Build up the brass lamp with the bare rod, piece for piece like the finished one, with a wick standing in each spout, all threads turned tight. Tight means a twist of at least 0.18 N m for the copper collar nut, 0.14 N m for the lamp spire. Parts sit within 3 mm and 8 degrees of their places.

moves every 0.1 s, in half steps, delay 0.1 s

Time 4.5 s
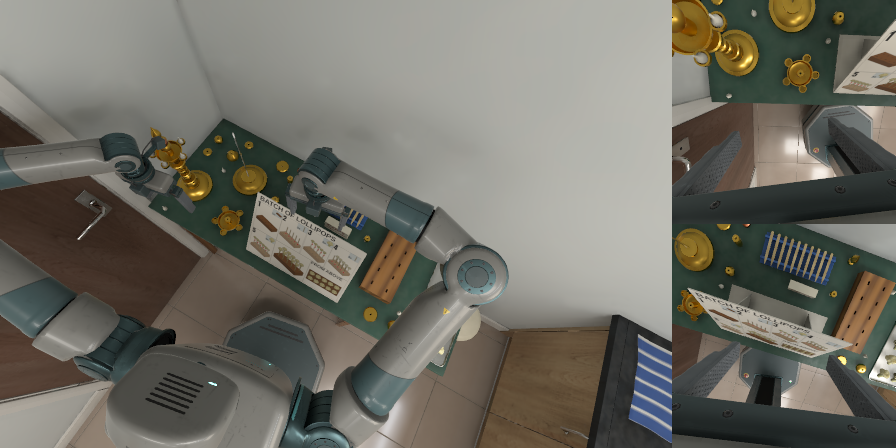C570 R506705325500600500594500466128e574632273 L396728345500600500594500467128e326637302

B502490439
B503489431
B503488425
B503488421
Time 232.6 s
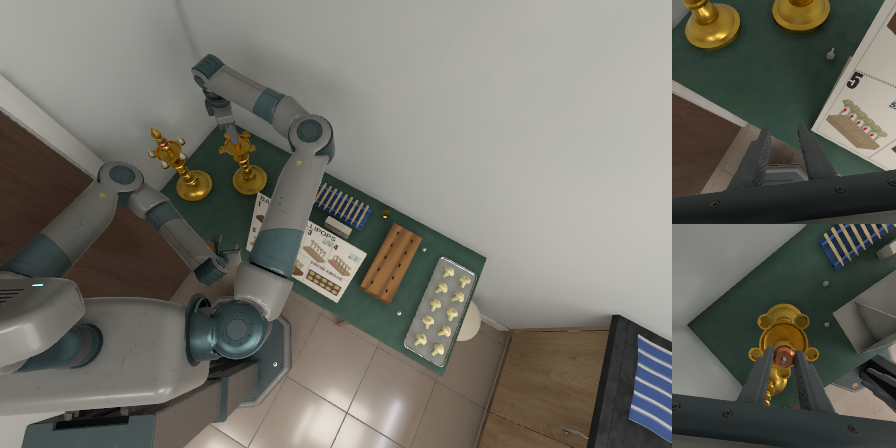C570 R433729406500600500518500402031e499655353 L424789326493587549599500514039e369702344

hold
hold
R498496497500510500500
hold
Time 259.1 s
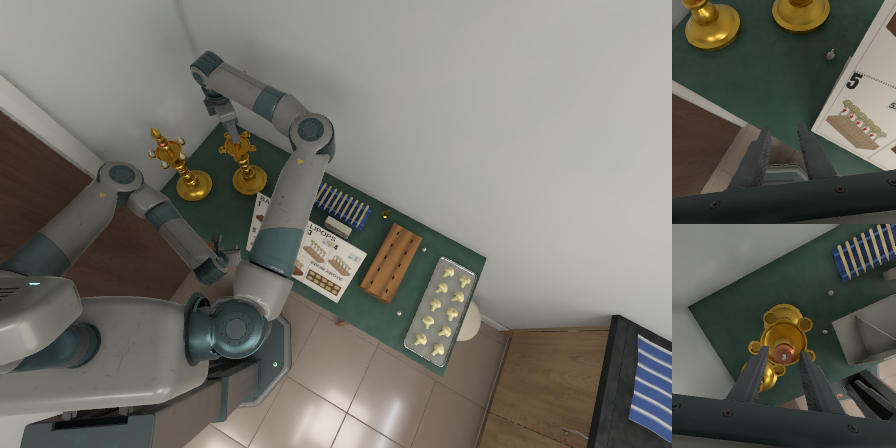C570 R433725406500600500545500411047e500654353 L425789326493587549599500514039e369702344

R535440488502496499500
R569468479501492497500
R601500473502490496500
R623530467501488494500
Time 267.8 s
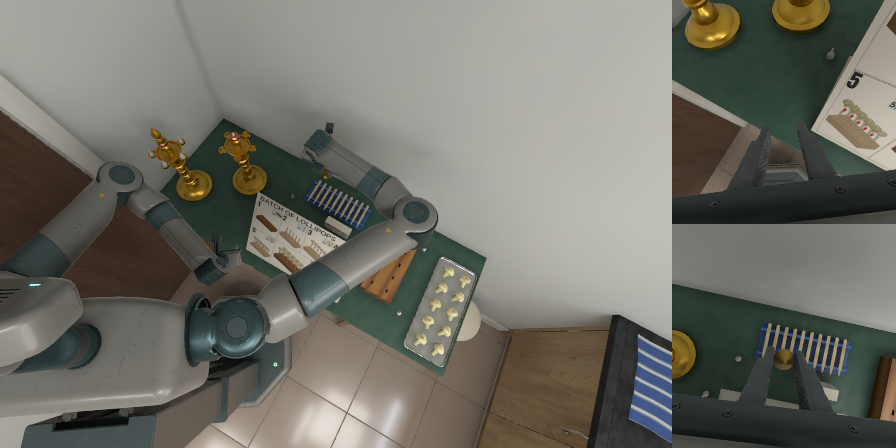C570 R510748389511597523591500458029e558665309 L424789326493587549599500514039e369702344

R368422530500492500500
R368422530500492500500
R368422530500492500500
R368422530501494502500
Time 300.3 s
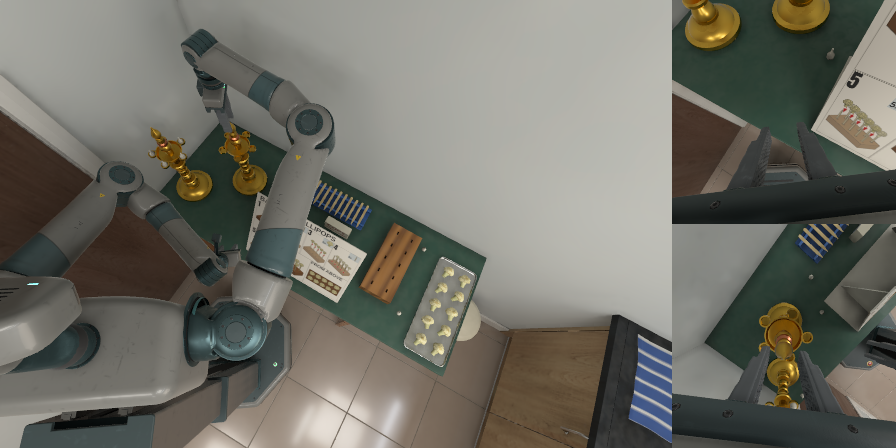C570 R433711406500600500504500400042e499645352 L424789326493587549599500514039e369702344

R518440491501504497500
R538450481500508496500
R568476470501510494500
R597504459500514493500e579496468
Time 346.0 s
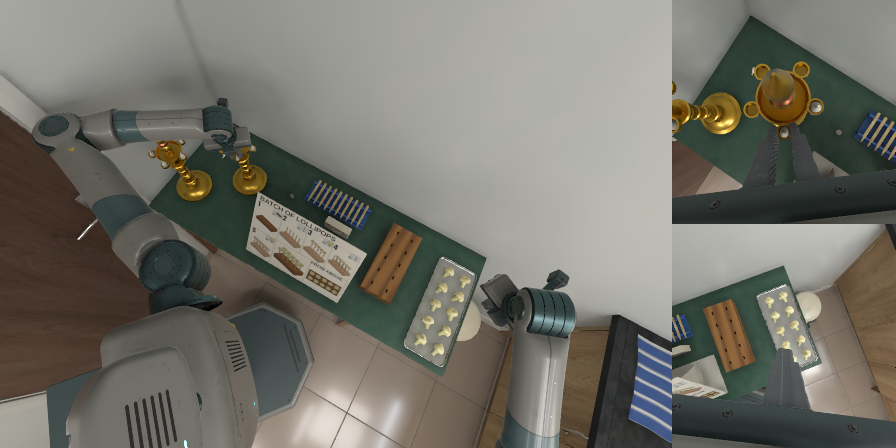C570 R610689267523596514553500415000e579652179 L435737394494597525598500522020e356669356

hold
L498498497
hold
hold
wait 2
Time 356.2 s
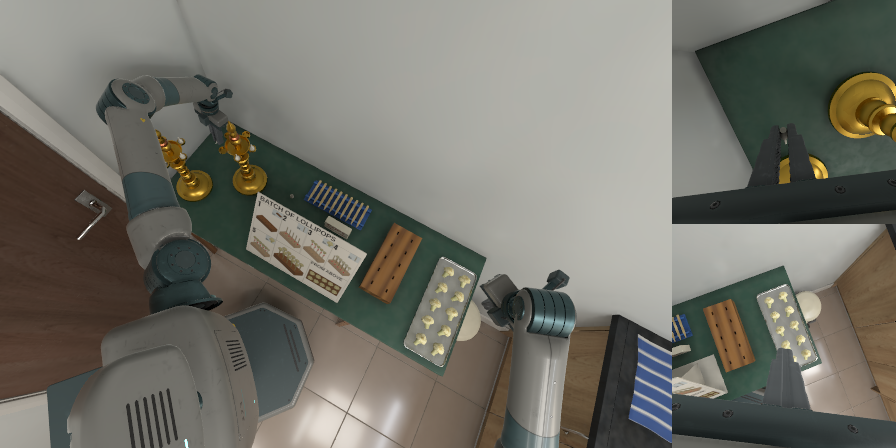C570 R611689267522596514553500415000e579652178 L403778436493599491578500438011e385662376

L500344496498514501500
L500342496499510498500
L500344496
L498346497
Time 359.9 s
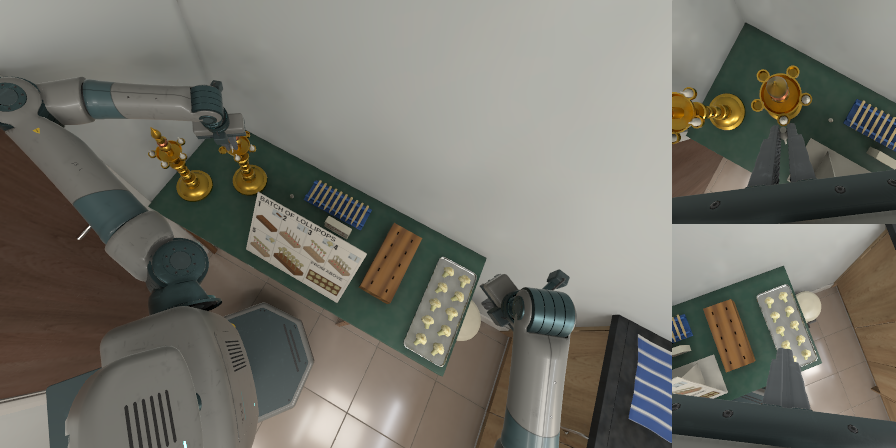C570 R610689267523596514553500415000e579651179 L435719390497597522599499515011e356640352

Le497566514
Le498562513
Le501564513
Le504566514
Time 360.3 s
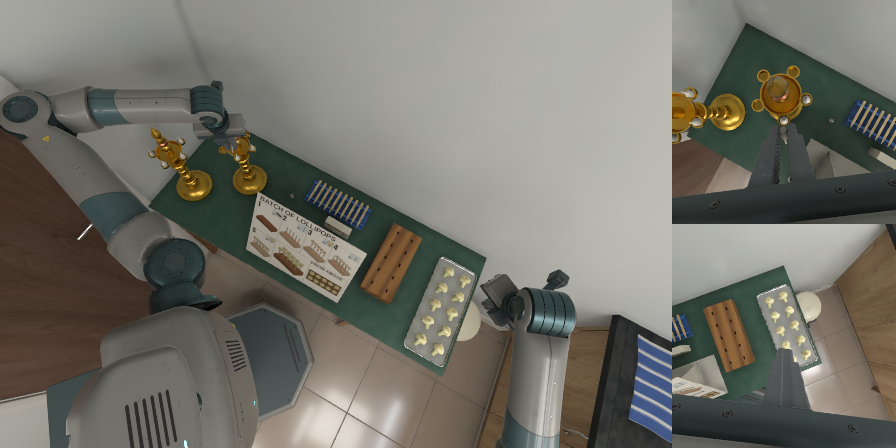C570 R611689267522596514553500415000e579652179 L435719390497597523599500515011e355650353

L499498498e506562513
L499498498e508564514
Le508560514
Le512560512
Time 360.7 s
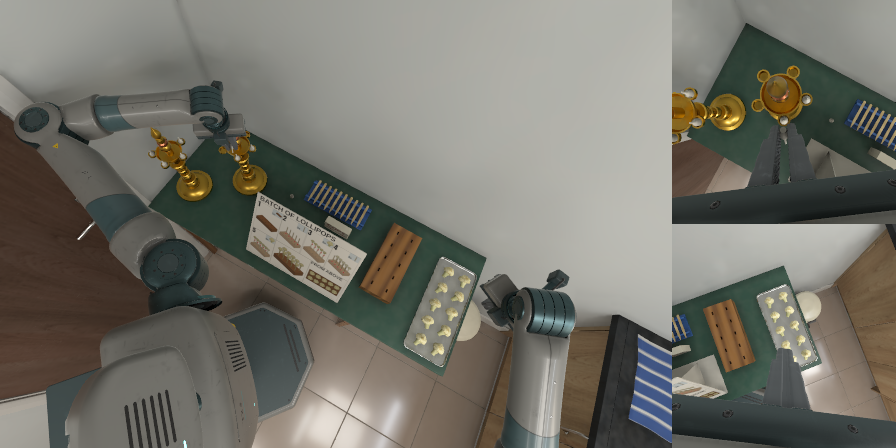C570 R610689267523596514553500415000e579652179 L435720390497597523599500515011e355660354

Le511554510
hold
hold
hold
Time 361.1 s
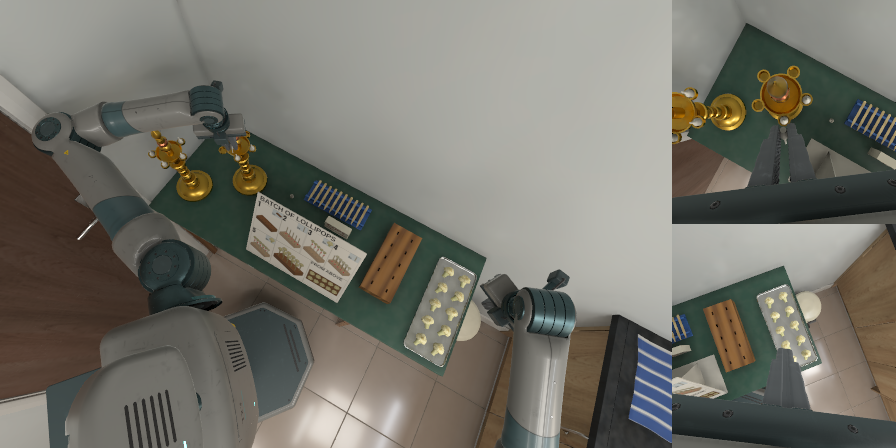C570 R611688267523596514553500415000e579651179 L435719390497597523599500515011e356669355

hold
hold
L498486497
L500474496e503484505
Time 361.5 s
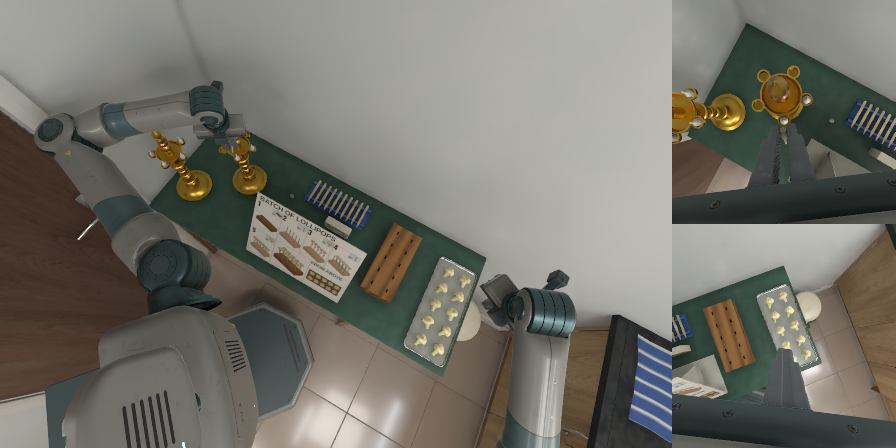C570 R611689267523596514553500415000e579651178 L435720390496597523599500515011e356670356

L503452493500502500500e509482511
L510438487
L532450471500506500500
L558474453497508499500
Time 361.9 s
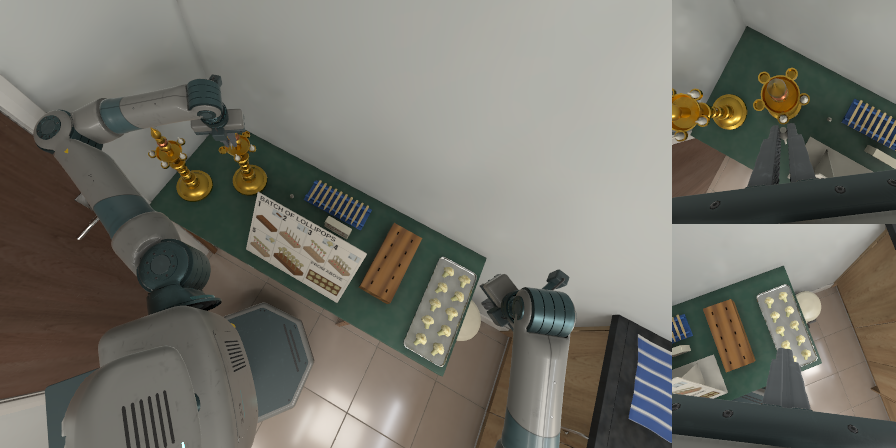C570 R610689267523596514553500415000e579651178 L436713389497597523599500514011e357668356

L588500437496512500500
L609514428496514500500e593488572
L624518426496516500500e611488582
L631518427494516499500e629488580
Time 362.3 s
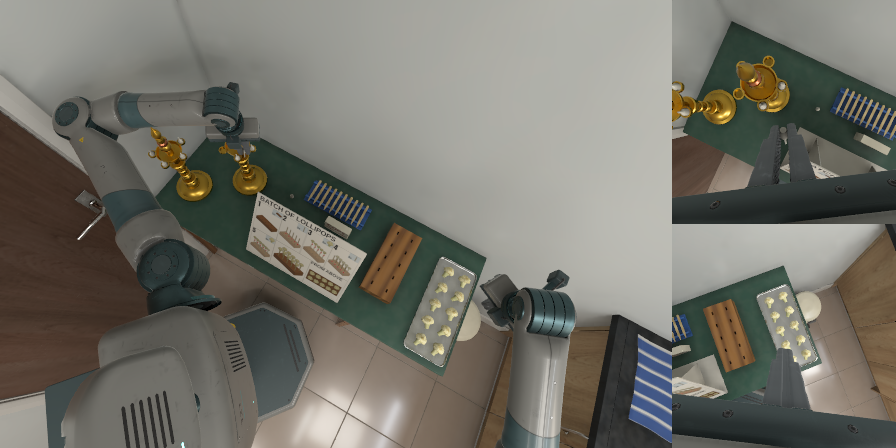C570 R610689267523596514553500415000e579651178 L450712381498598521600501508011e366665364

L634516427494516499500e639490581
L634516427494518499500
L635514426494518499500
L635514426496518498500
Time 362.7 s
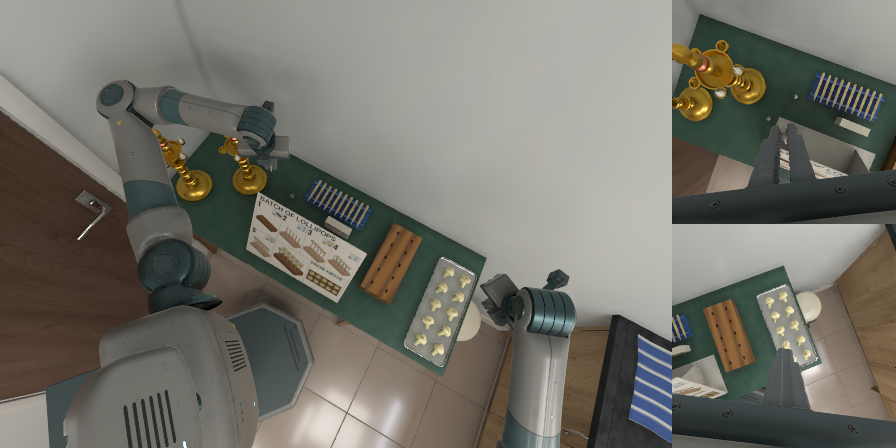C570 R611689267523596514553500415000e579651178 L471715370500598519600501499011e387664377

L633514423494518499500
L631514419494520499500
L627514412494520499500
L623514406496520500500e668494514
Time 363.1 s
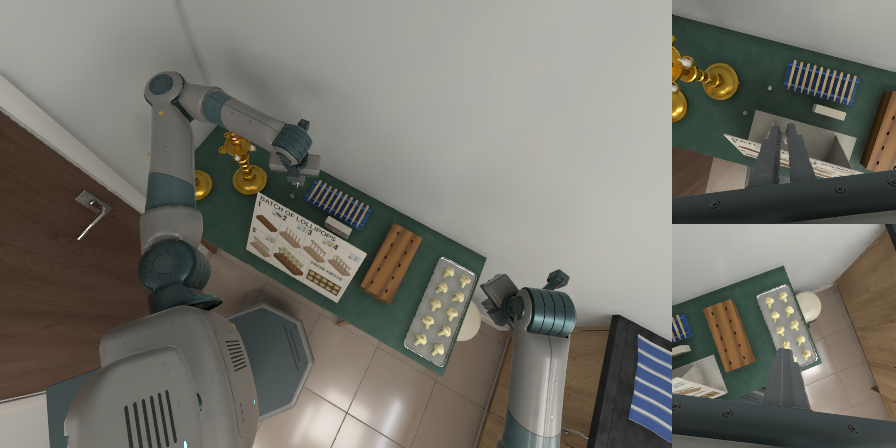C570 R611689267523596514553500415000e579651178 L492718359501599516599501489011e412662385

L617514400496518500500e669496504
L614512395496518500500
L607514387494518499500
L602514383494518499500
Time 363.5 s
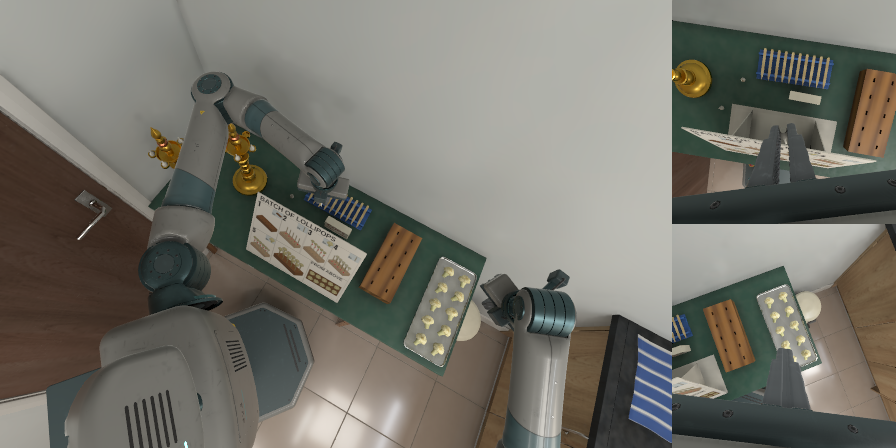C570 R611689267523596514553500415000e579651178 L510720344502599514598501479011e439662386

L593514377496518498500
L587512374497516499500e658508455
Re499500503 L581514368496516500500e654504445
L571514372496514500500
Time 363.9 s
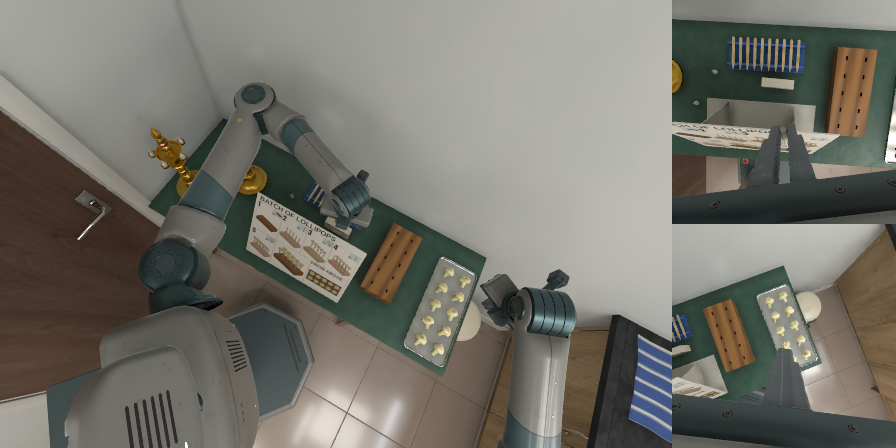C570 R611689267523596514553500415000e579651178 L525723326503599512595501470011e464663382

L551510403
L527504441497506499500
hold
hold
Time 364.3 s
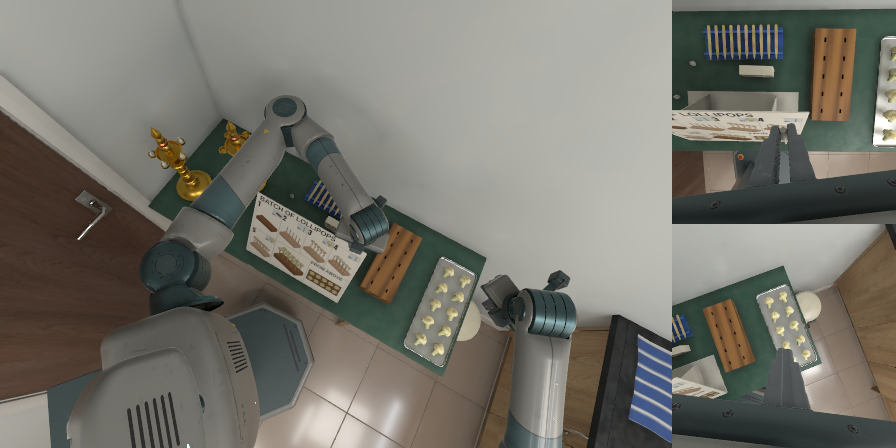C570 R611689267522596514553500415000e579651178 L534725312503599510594500465011e482663374

hold
hold
L520506457500502500500
L540518417500504500500
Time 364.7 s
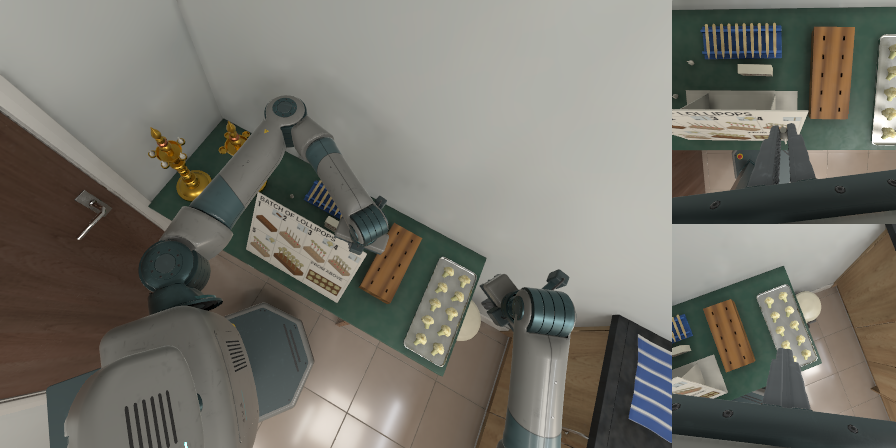C570 R610689267523596514553500415000e579650178 L534725311504599509594500465011e482663374

L555532384
L562544372
L562560375
L557574383e597546410
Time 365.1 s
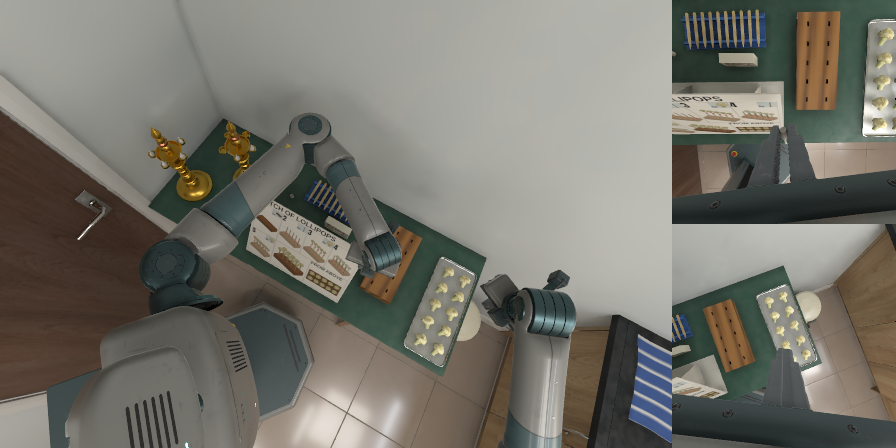C570 R611689267522596514553500415000e579650178 L542730295503599510593501463011e497666364

L549592397
L544608412
L539624429
L532634445
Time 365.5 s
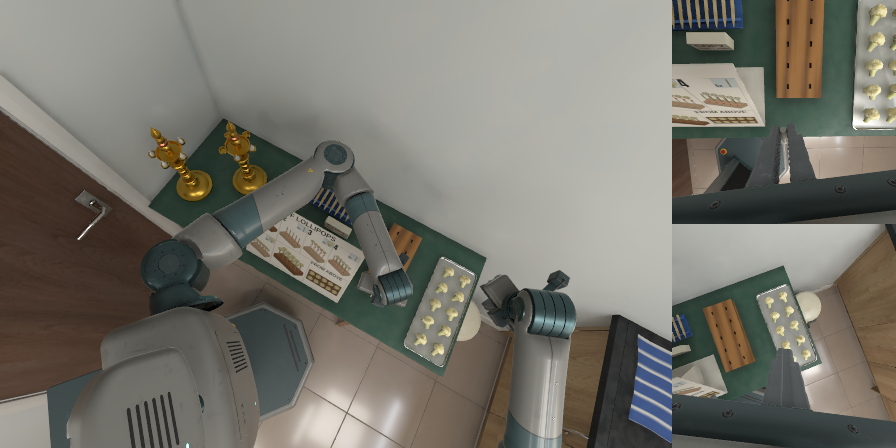C570 R611689267523596514553500415000e579651178 L551744279503599510593501463011e511674351

L524642459
L520646471e506588461
L515648479e500586465
L514650484e497584464
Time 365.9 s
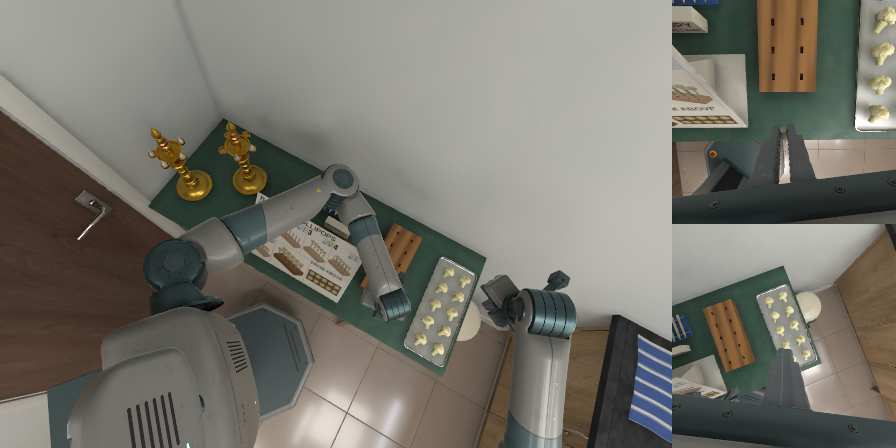C570 R611689267522596514553500415000e579651178 L555766273503600510593501463011e515688342

L512650485e493586462
L512648485e492584460
L510632489e490574464
L506612494e490564469
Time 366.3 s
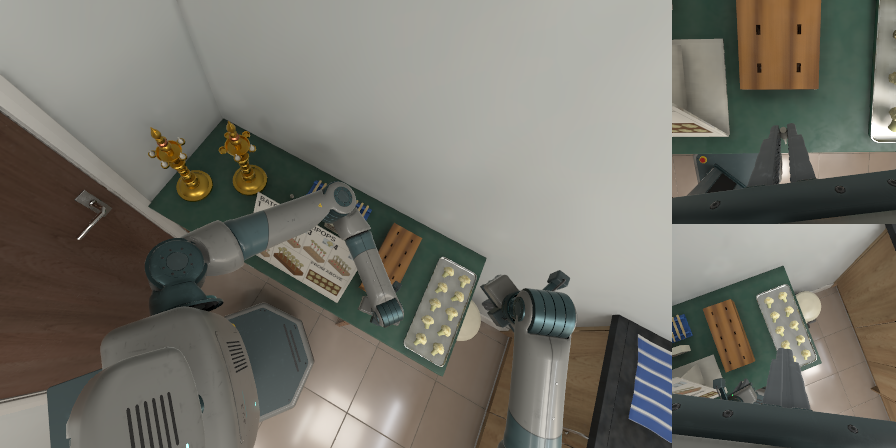C570 R611689267523596514553500415000e579650178 L558790270503600509593501463011e515701336

L502582499e491548477
L500560500e492534484
L498542501
L498530501
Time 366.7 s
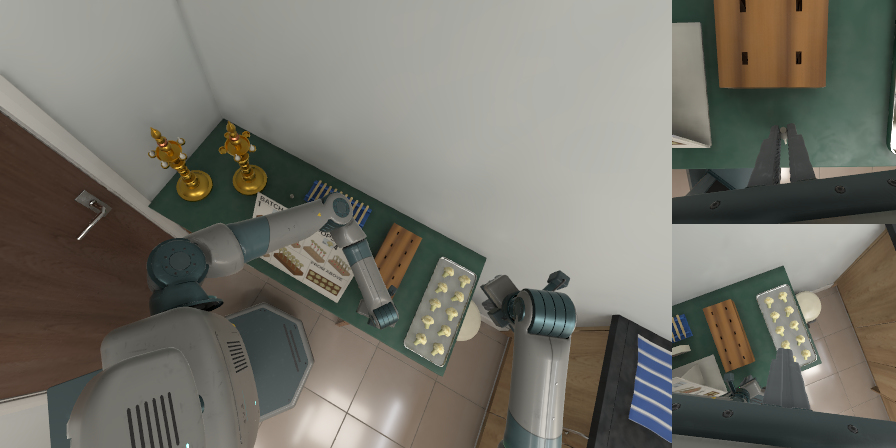C570 R611689267522596514553500415000e579651178 L558803270503599509593500463011e513709332

L497522499
L497514499500500500521
hold
hold
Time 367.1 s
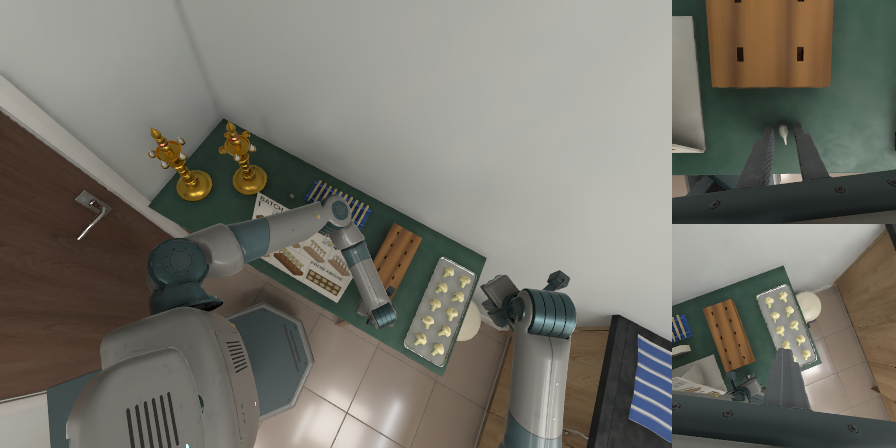C570 R611689267522596514553500415000e579650178 L558807270503600509593500463032e513712331

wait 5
L497498502
hold
hold
hold
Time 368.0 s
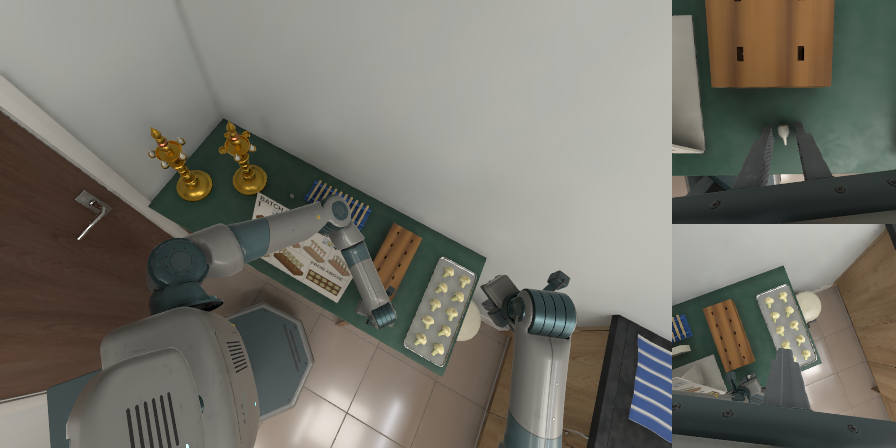C570 R611689267522596514553500415000e579651178 L558807270503600509593500463032e512712331

hold
L497490499
L497482499
L497466499500502500500
L498452501500506500500
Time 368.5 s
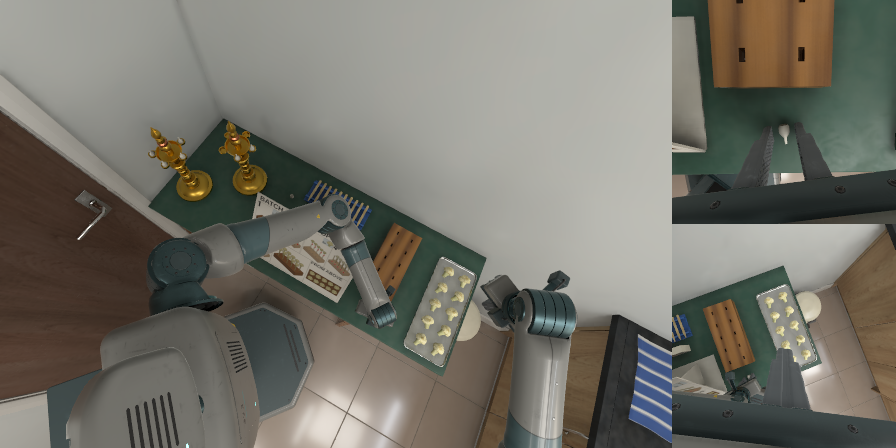C570 R611689267522596514553500415000e579651178 L558806270503600509593500463032e512711332

L501430509500516500500
L504414518500528500500e510440531
L508406532500540500500e507426542
R496500500500500500538 L514406545500548500500
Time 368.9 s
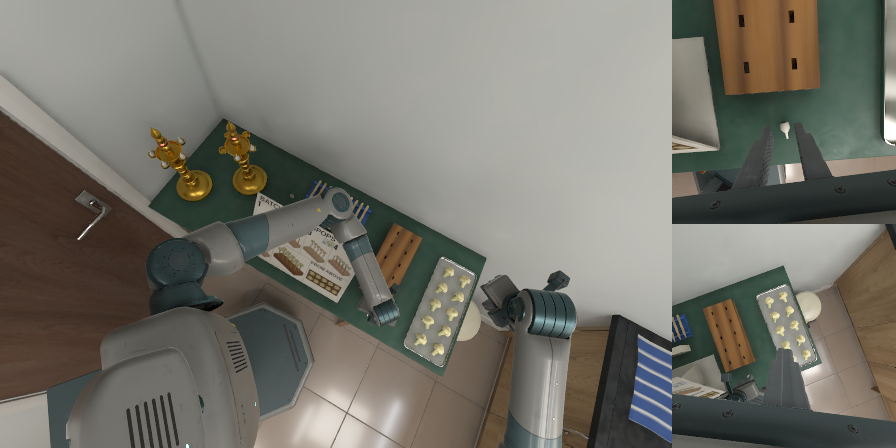C570 R611689267522596514553500415000e579651178 L559795271505600509589500455032e513706335

R491508501502498499500 L516416561500552500500
R484522501503494498500 L521430569500552500500
R473548502504486495500 L524444577500552500500
R460576504506480491500 L524458581501552502500
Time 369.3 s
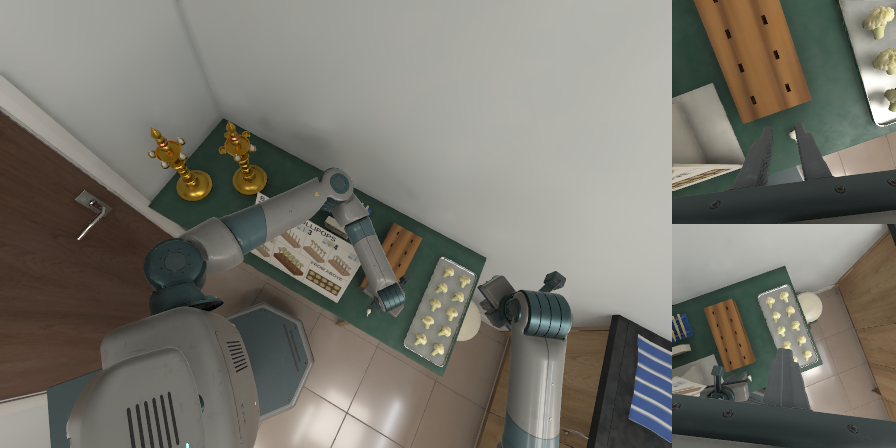C570 R610691267523596515554500416012e579652178 L561783281507599507573500432032e512695343

R447600505509472488500 L525464586501554502500
R436616507512464485500 L527468586500554500500
R431624507514460484500 L526470588502554499500e469458545
R428626509517456485500 L527470589502552499500
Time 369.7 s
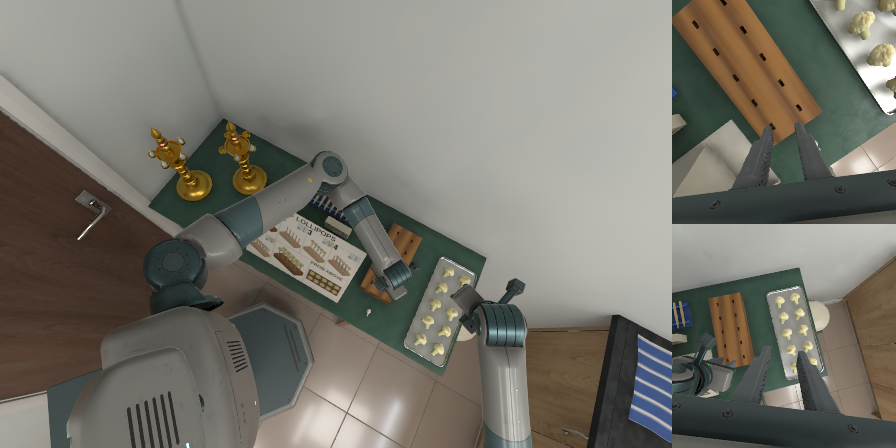C570 R602706268526594523566500425038e581662171 L566777294508600505551500414032e507687352

R426628510518456484500 L525470590502552499500
R426628510519456486500e486604438 L529468593500552500500
R425628511520456487500e480602442 L528464595500552500500
R425626511520458490500 L530460594500550500500
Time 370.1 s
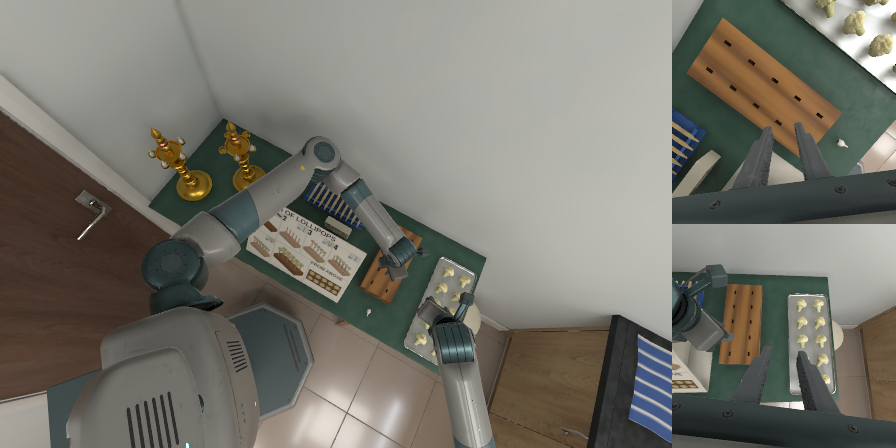C570 R592726270527588538582499442038e580678162 L570773308510600503525500403032e502681358

R424628509518462491500 L524462581500542500500
R424628507516466492500 L519468561500532500500
R425630504 L510478536
R427630503508486498500 L503488517502510499500
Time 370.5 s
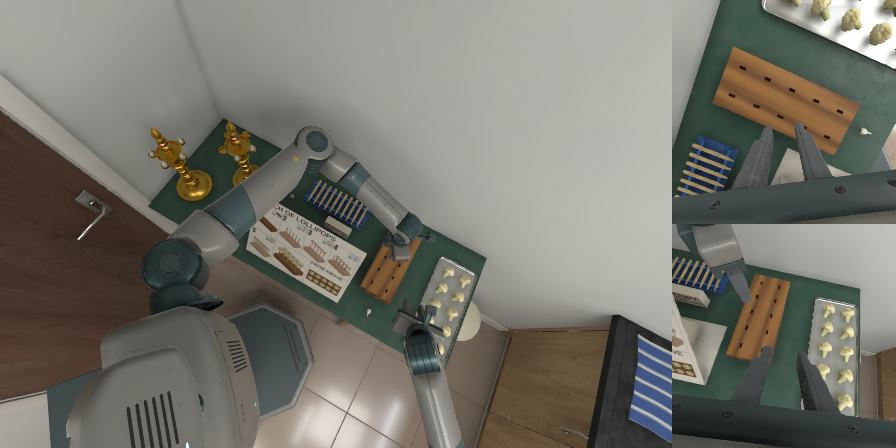C570 R580746271522583551592500460038e576694154 L574768320510600500503500400032e498677363

R426632501e463592497
R427630503e461590505
R427632503e457590510
R430630501e452590510
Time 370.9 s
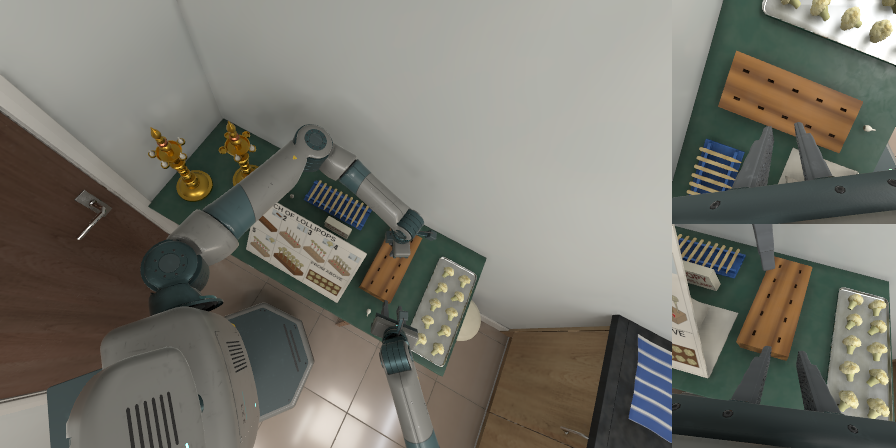C570 R569767272521582554593500464038e570709152 L574767322510600500500500400032e497676364

R437628501e451586509
R449622501e453576508
R465600500
R480574498
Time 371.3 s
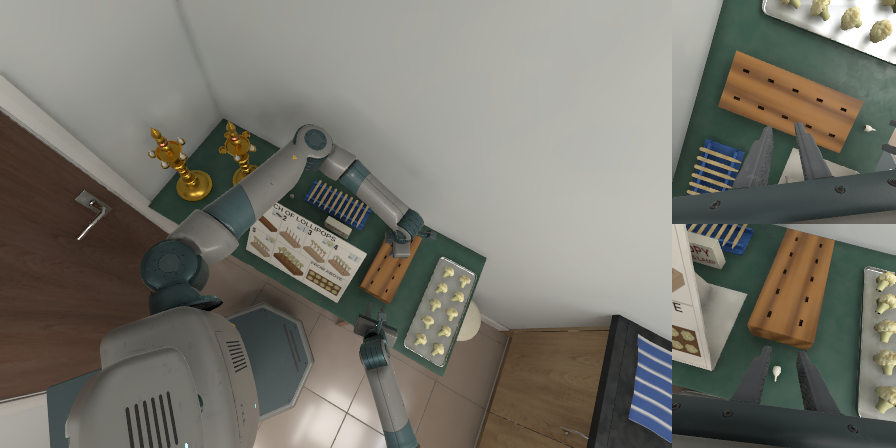C570 R560787272521582553593500464038e563722153 L574767322510599500500500400032e497676363

R492542498
hold
hold
hold
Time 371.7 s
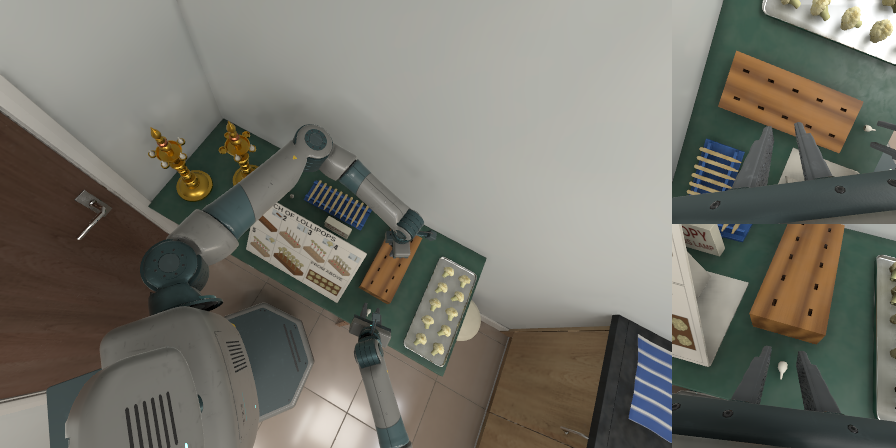C570 R559795272521582554593500464038e559727153 L574767322510600500500500400032e497676363

hold
hold
hold
R499498498
R501498497
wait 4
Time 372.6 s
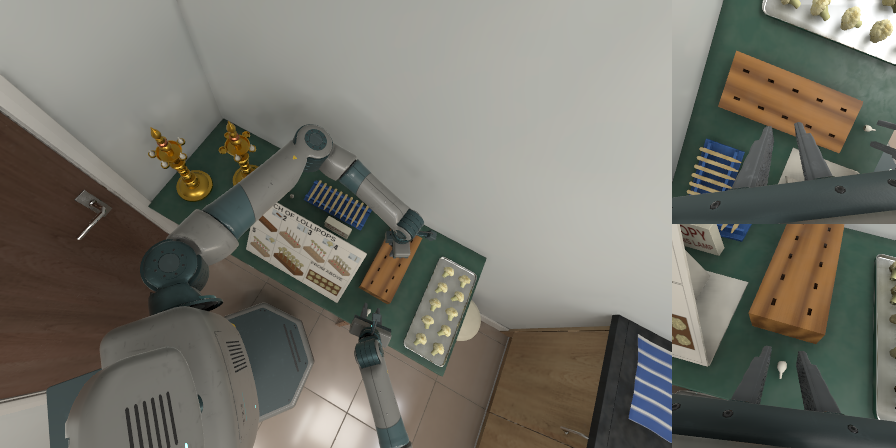C570 R559795272521582554593500464038e559727153 L574767322510600500500500400032e497676363

R498508497
R499520494500502500500
R499538494
R499548494
R498548497
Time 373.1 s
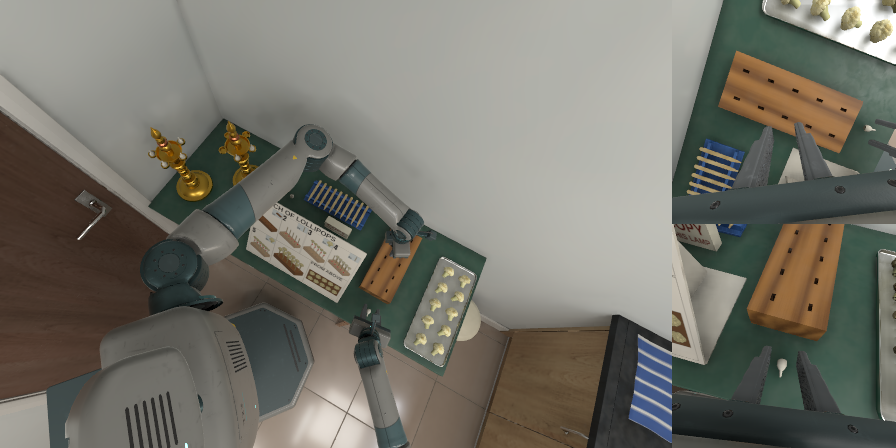C570 R559798272521582553593500463038e558729153 L574767322510600500500500400032e497676363

R498540497
R497528499
R497518499
R497510499
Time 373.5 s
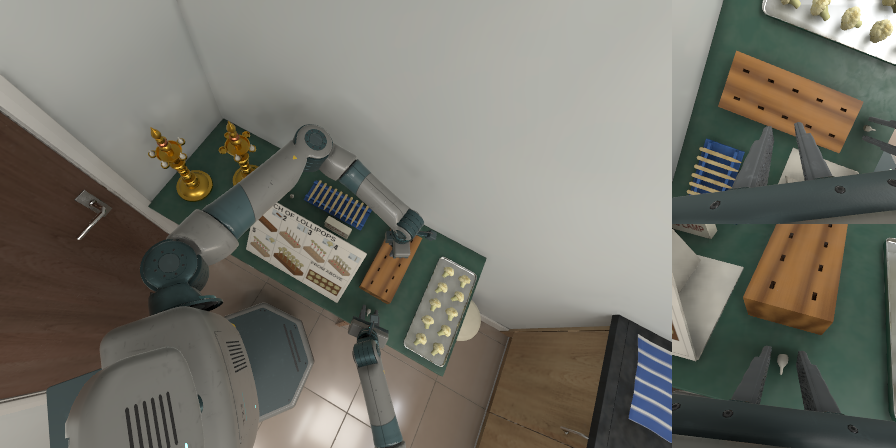C570 R559805271521582553593500463038e555732153 L574767322510600500500500400032e497676363

R499506498
hold
hold
hold
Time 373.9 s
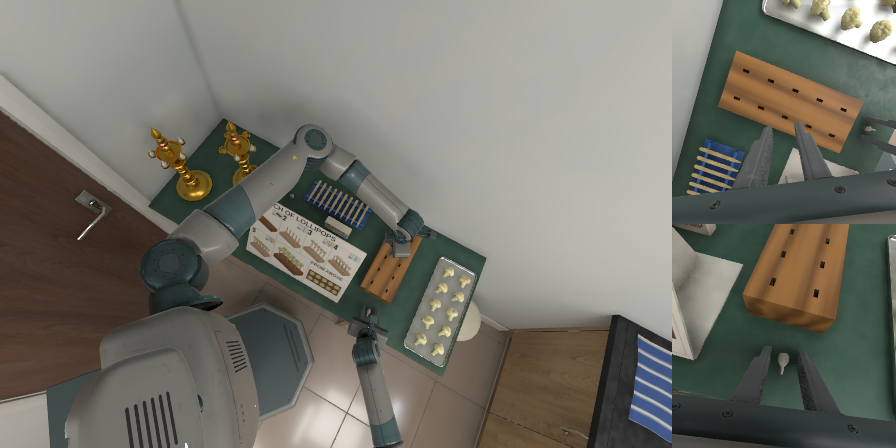C570 R559806271521582553593500463038e555733153 L574767322510600500500500400032e497676363

R497498499500500500462
hold
hold
hold
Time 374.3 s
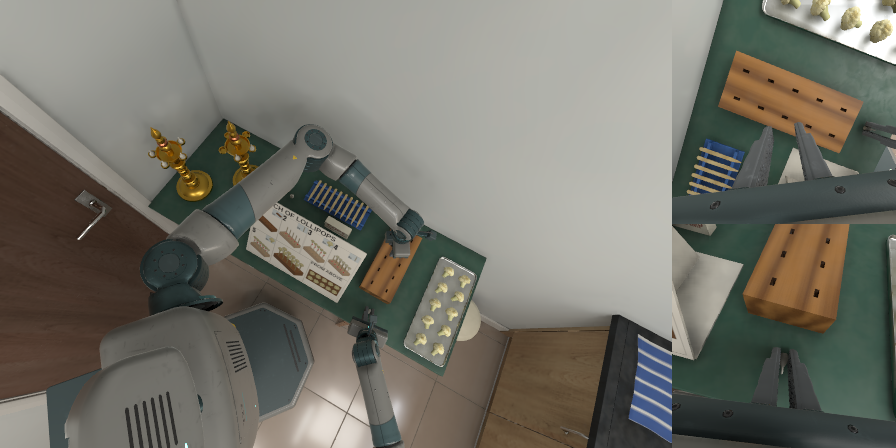C570 R559806271521582553593500463012e555733153 L574767322510600500500500400032e497676363

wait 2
R499490498
R499480498
R499462498e517480501
R499452498498502501500e522474505
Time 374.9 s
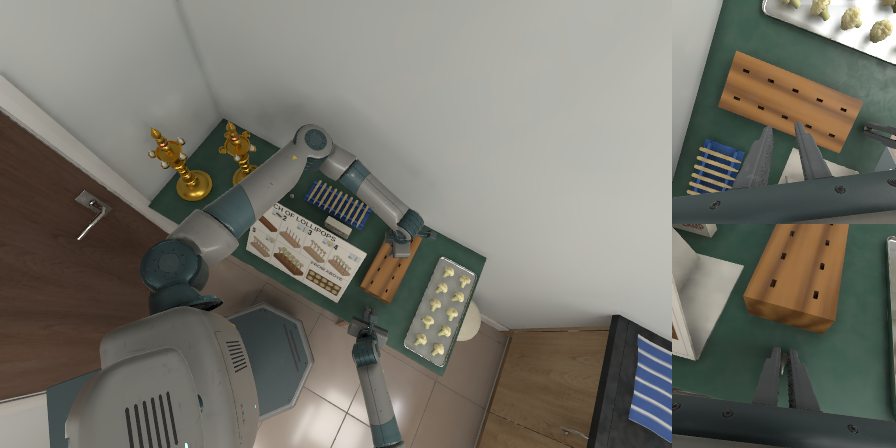C570 R559805271521582553593500463011e555732153 L574767322510600500500500400032e497676363

R500456496490512504500
R500470493482524509500
R499480491477534512500
R499488491473538514500
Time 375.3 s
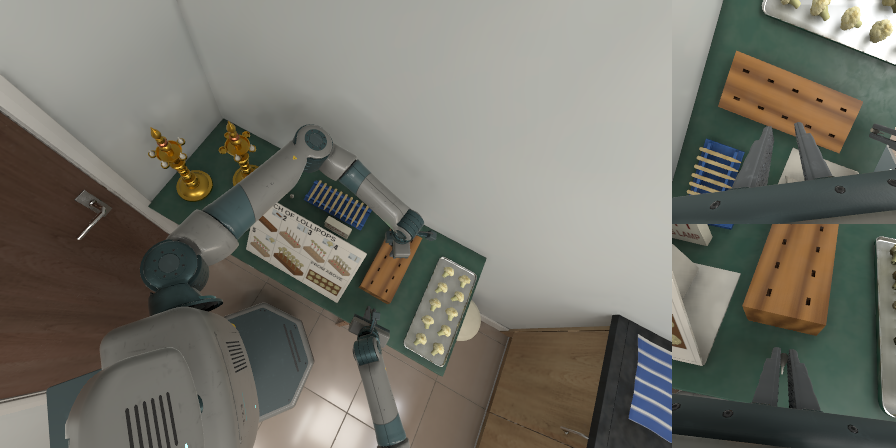C570 R559799271523585548590501456011e558729155 L574767322510600500500500400032e497676363

R498490489473540517500
R497492488471542518500
R497492488474542518500 L499498498
R495492489475542520500
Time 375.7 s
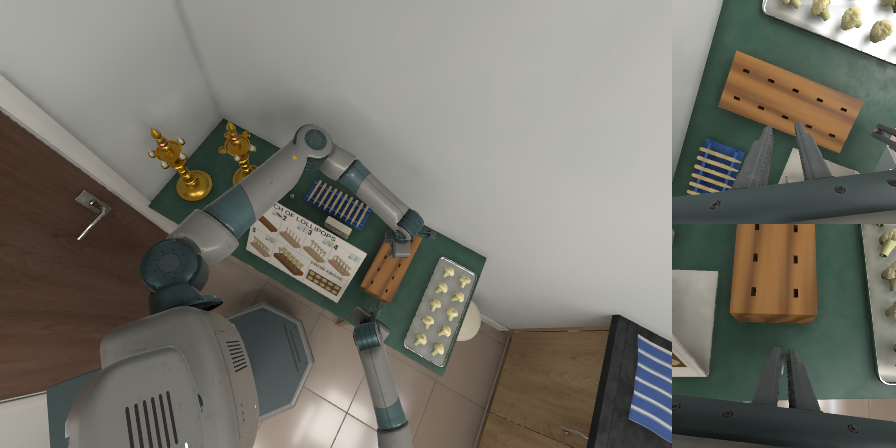C570 R559797269523593530578501438011e558730165 L574767322510600500500500400032e497676363

R495492489477540524500e503494559
R494492490478540525500e502492557
R494492490478540525500
R492492491481542526500
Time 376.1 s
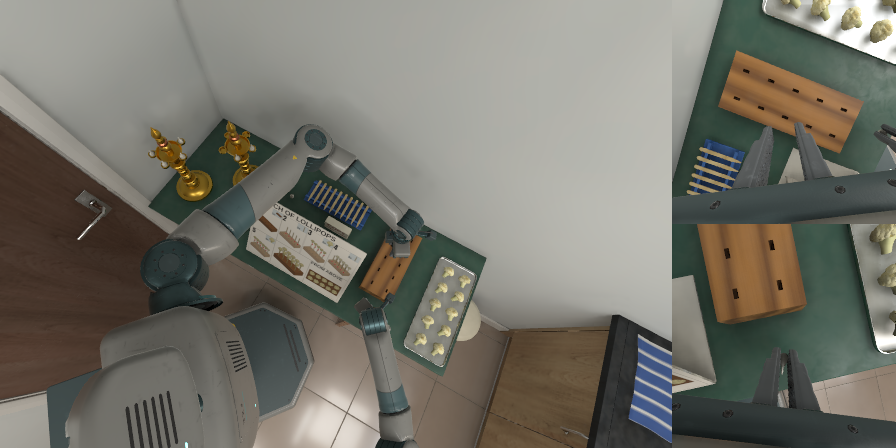C570 R559797268516598513563500422011e558729174 L574767322510600500500500400032e497676363

R492490491483542527500
R494492490485542528500
R495494491486540530500
R495498491487540529500
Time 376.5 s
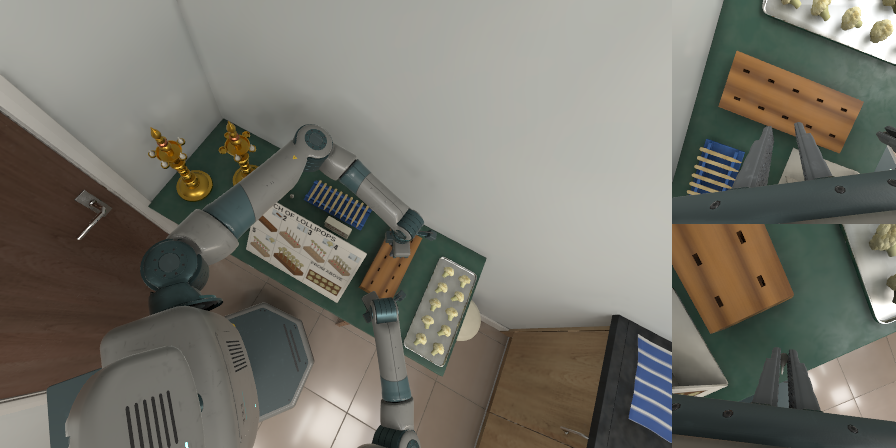C570 R558795267503600502544500410011e558729180 L574767322510599500500500400032e497676363

R496500493490540530500
R496500493490540530500
R496500493493542530500
R494500494496542531500
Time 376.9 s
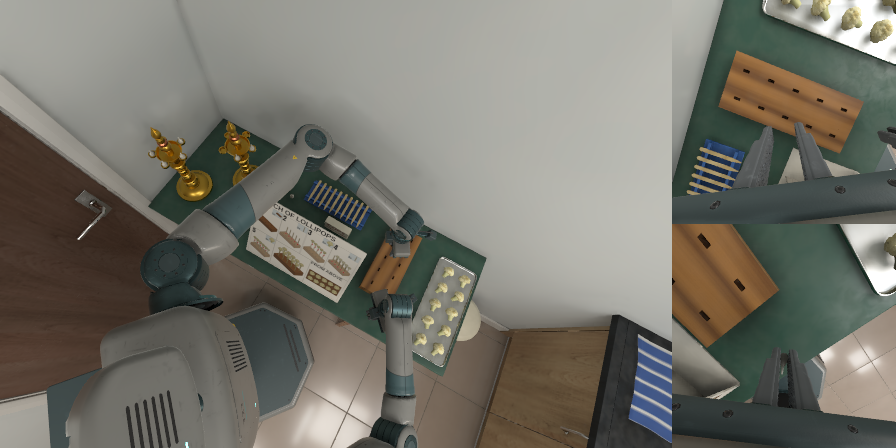C570 R558796266486599497523500403011e556730183 L574767322510599500500500400032e497676363

R495500496498542532500
R496498498498540532500
R496498498501540532500
R496498500501540532500
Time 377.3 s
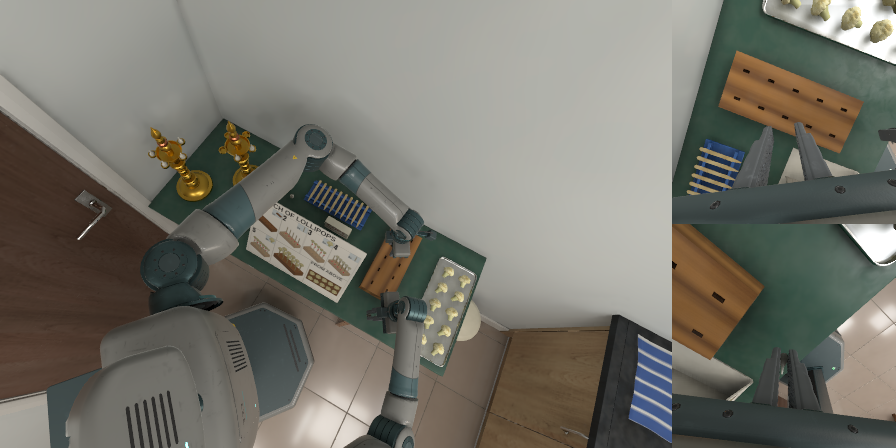C570 R557796266469595500501500400011e555732184 L574767322510599500500500400032e497676363

R497498499503542531500
R498498501506542532500
R498498501507542531500e491516477
R499496503510542531500
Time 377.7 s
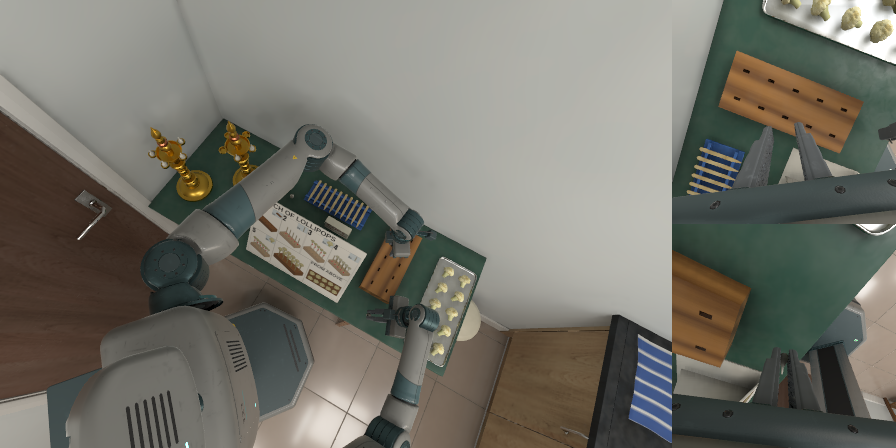C570 R557796266454588510478500402011e553735182 L574767322510599500500500400032e497676363

R501496502512542530500
R502496503513542529500
R502498503515540528500
R503498505517540527500
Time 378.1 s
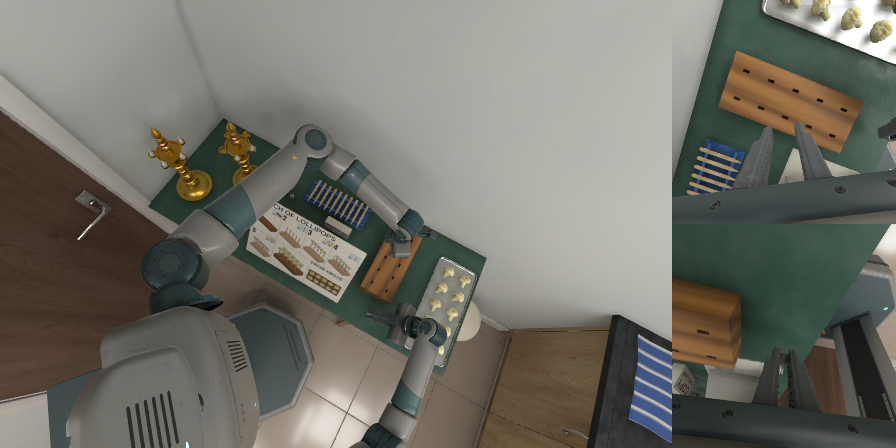C570 R557796267444579526457500410011e551738177 L574767322510600500500500400032e497676363

R501498506518540526500
R500500507518542526500
R501500509520542525500
R502504508521540522500
